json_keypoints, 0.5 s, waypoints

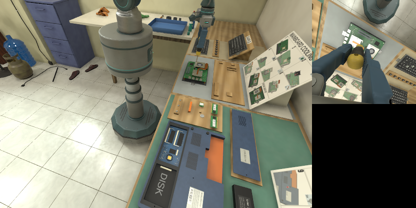R 462 -95 1016, 0 -1 -100, -5 100 -1, 32. Base. Camera 352 -940 1360, -11 69 -72, 99 17 2
{"arm": {"points": [462.5, -93.7, 1136.0, 463.5, -120.9, 1016.3, 461.1, -69.0, 1015.7]}, "base": [0.0, 0.0, 0.000]}

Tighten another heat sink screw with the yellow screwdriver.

{"arm": {"points": [475.5, -98.7, 1134.0, 456.5, -108.6, 1014.0, 493.8, -89.1, 1013.9]}, "base": [0.4, 0.0, 0.000]}
